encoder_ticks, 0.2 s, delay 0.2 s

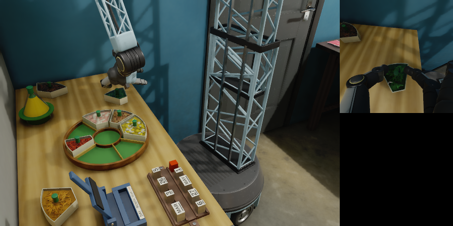R joints 15 85 20 107 80 -68 100, 511 -157 909, -9 -72 -68, -99 13 0, 39, tips 0 -32 175, 30 125 157, 0 30 178, -30 125 157. Torso joints 891. Camera 983 915 1525, -48 -68 -56, -82 58 0
2223,3017,2273,3260,2959,1274,3185,39,0,-32,175,30,125,157,0,30,178,-30,125,157,891

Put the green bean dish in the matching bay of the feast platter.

2219,3041,2268,3236,2954,1278,3186,26,0,-26,175,30,124,157,0,22,178,-30,125,156,891
